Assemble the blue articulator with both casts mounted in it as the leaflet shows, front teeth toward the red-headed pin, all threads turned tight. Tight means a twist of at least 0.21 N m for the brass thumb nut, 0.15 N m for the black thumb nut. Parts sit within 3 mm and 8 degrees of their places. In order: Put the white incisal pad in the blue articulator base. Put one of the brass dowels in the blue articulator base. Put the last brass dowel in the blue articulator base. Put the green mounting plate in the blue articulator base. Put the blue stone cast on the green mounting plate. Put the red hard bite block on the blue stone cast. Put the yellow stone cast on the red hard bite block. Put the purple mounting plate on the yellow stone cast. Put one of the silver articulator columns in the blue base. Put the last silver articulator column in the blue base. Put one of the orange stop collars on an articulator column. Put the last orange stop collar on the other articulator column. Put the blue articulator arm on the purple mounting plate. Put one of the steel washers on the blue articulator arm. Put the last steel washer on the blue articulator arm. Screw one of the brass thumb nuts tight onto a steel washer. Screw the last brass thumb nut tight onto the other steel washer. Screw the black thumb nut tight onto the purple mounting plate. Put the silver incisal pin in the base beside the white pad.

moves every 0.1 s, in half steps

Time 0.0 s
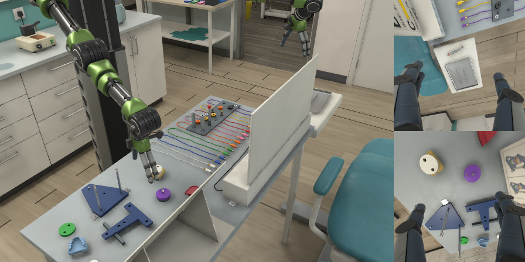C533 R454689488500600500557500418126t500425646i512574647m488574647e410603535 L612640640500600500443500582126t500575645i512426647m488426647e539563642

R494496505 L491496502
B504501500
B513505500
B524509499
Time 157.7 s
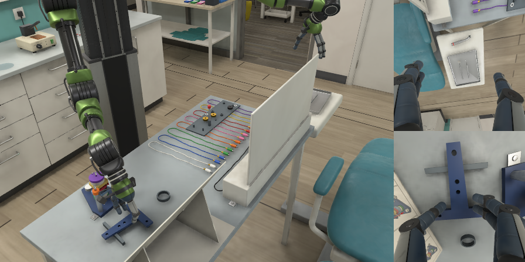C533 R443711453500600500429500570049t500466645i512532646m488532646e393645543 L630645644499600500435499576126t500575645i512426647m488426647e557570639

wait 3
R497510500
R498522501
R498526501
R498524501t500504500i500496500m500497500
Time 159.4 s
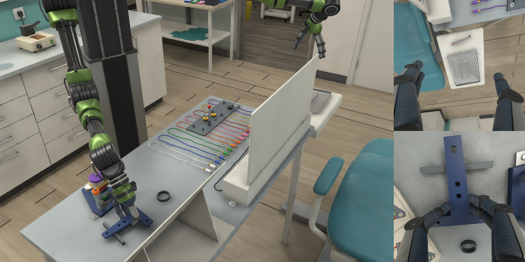C533 R444715453500600500427500568031t500476644i512523646m488525646e394645542 L630645644499600500435499576126t500575645i512426647m488426647e557570639

R497456500500466500500
R497448500500448500500
R496444501500434500500
R494444502502426499500
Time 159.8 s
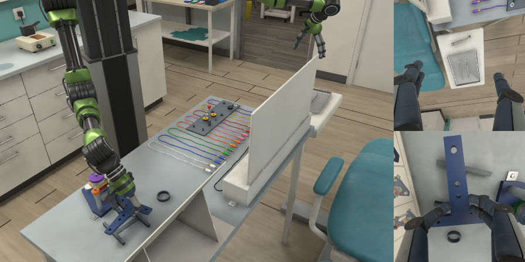C533 R443706453500600499409500541031t500476644i512523646m488525647e393644541 L630645644499600500435499576126t500575645i512426647m488426647e557570639

R494446502502424499500
R494448502502422499500
R493450504502422499500
R494450505500422500500
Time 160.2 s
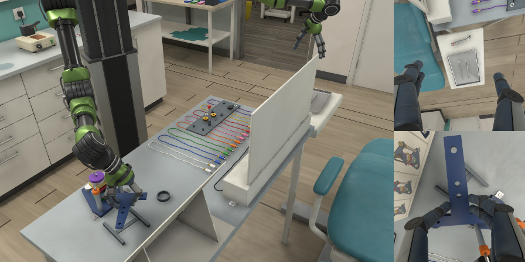C533 R443697454500600499400500493031t500476644i512523646m488525647e393640535 L630645644499600500435499576126t500575645i512426647m488426647e557570639

R494452505496422498500
R492456507492422497500
R489460509481428493500
R488464510468434491500
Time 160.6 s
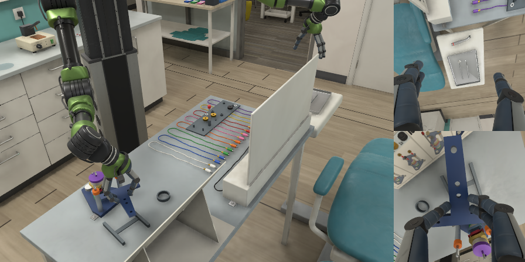C533 R442690455505600491414499448031t500476644i512523646m488525647e394638531 L630645644499600500435499576126t500575645i512426647m488426647e557570639

R488470510457440490500
R489472512448444489500
R489474512445446492500
R488474513445448495500
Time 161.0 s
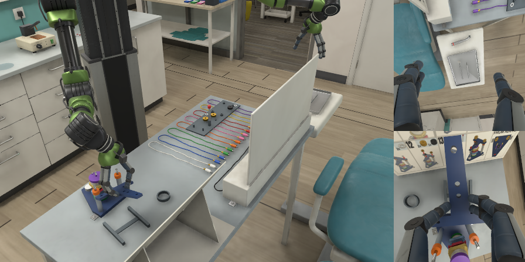C533 R441685456518591464437482424031t500476644i512523646m488525647e390645541 L630645644499600500435499576126t500575645i512426647m488426647e557570639

R488474513446446502500
R486472512447446509500
R485472513449444518500
R483470514452444523500
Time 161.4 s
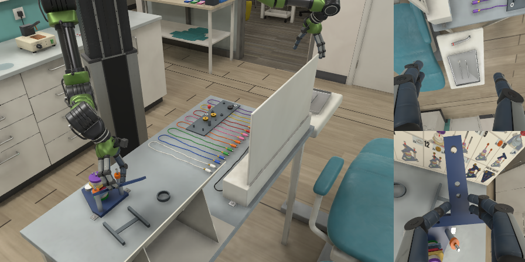C533 R439680458529577444468453418031t500476644i512523646m488525647e386651551 L630645644499600500435499576126t500575645i512426647m488426647e557570639

R483470517455446531500m500481493
R483470517458446537500
R482472519462446541500
R479474518464448544500
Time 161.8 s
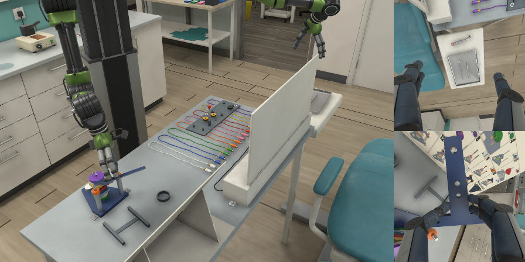C533 R436674461533569435509430430031t500476645i512523646m488524646e385653558 L630645644499600500435499576126t500575645i512426647m488426647e557570639

R479476521467448547500
R476478524469450550500
R474482525472450553500
R471484525475450553500
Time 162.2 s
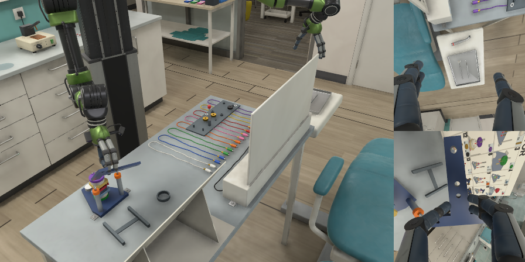C533 R432671465533567433551428453031t500476645i512523646m488524646e385655563 L630645644499600500435499576126t500575645i512426647m488426647e557570639

R473488526478448554500
R470490526481448554500
R471494528485448556500
R470494526489448557500
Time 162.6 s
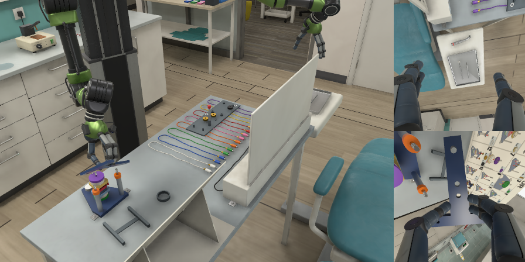C533 R428669469531570436581445480031t500476645i512523646m488524646e383656569 L630645644499600500435499576126t500575645i512426647m488426647e557570639

R471496528496448556500
R470498526503448556500
R471500525510446555500
R473502524519446552500
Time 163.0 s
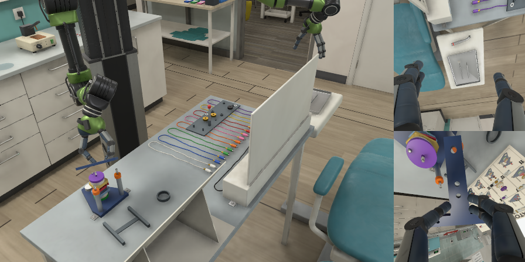C533 R422669474524582448597481514031t500476645i512523646m488524646e382657571 L630645644499600500435499576126t500575645i512426647m488426647e557570639

R474506522526446549500
R475508519534448545500
R478512517541450541500
R481514514546452537500
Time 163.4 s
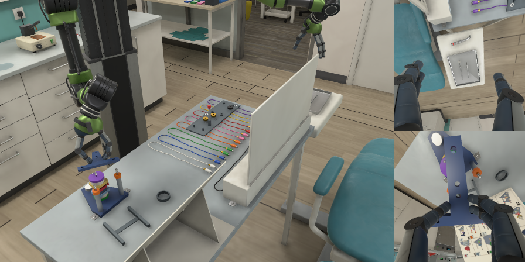C533 R418672478512596474590501544031t500476645i512523646m488524646e385656567 L630645644499600500435499576126t500575645i512426647m488426647e557570639

R482524513544446533500
R482532513539442527500
R485538510526440517500
R488542508515444508500
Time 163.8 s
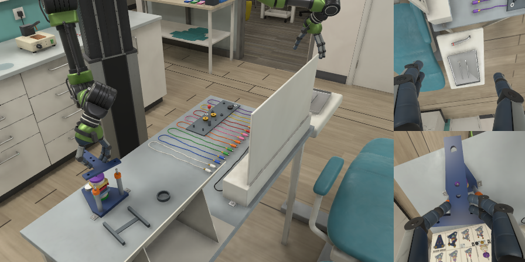C533 R416678481501600499569501573031t500476645i512523646m488524646e386654563 L630645644499600500435499576126t500575645i512426647m488426647e557570639

R492544507505458503500
R495540504500474500500
R497526503
hold
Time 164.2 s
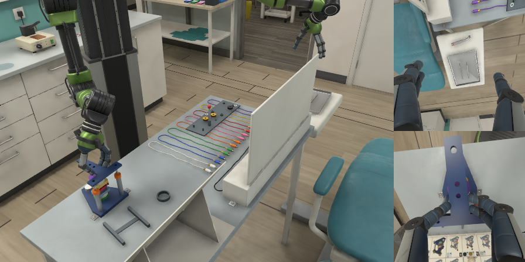C533 R415684481500600500556500583031t500476645i512523646m488524646e384656567 L630645644499600500435499576126t500575645i512426647m488426647e557570639

hold
hold
R496498501
hold
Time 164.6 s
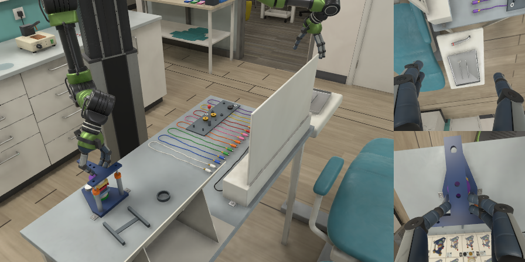C533 R415685481500600500556500583031t500476645i512523646m488524646e384656567 L630645644499600500435499576126t500575645i512426647m488426647e557570639

hold
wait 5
R497502500
R497506500500500497500
R496508501
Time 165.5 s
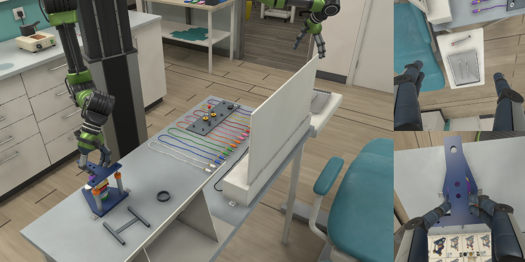C533 R415685481501600500556500583031t500476645i512523646m488524646e383656567 L630645644499600500435499576126t500575645i512426647m488426647e557570639

R496508501
R496506501
R497504500
R498504501
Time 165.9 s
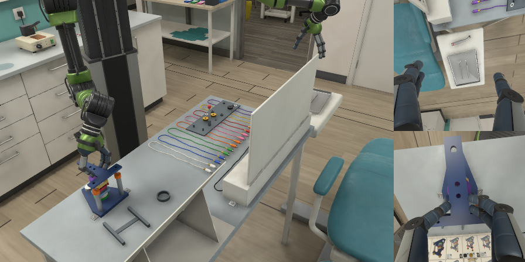C533 R415687481501600500557499583031t500476645i512523646m488524646e383656568 L630645644499600500435499576126t500575645i512426647m488426647e557570639

R498504501
R498506501
R497508500
R497510500
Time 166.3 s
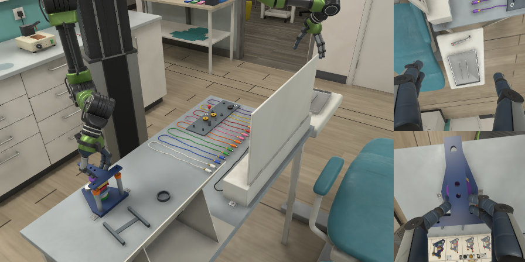C533 R415688481501600500556499583031t500476645i512523646m488524646e383656568 L630645644499600500435499576126t500575645i512426647m488426647e557570639

R496510501
R496510501
R497510500
R497510500
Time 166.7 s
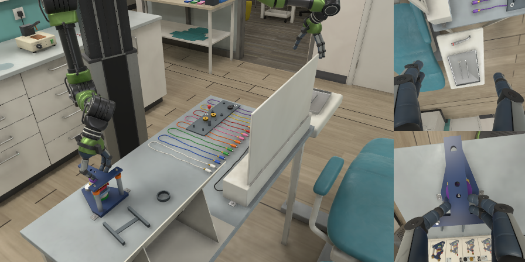C533 R415690481501600500556499583031t500476645i512523646m488524646e383656569 L630645644499600500435499576126t500575645i512426647m488426647e557570639

R498510501
R498512501
R498512501
R497508500
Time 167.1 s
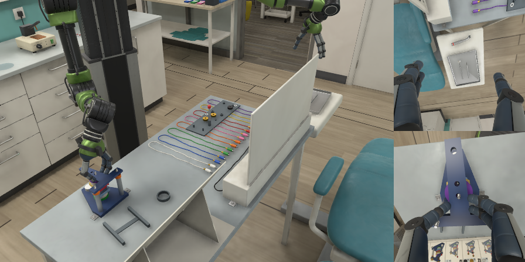C533 R415692481502600500556499583031t500476645i512523646m488524646e382656569 L630645644499600500435499576126t500575645i512426647m488426647e557570639

hold
hold
R497498500
hold
